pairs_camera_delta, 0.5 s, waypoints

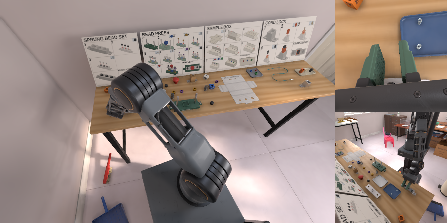R -273 -66 822, -22 -31 92, 96 -22 16, 24. Camera 703, 0 -58 -81

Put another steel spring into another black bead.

position x=+38 y=-17 z=+48 rotation rx=-0.5 ry=+0.6 rz=+0.2 grip=-1
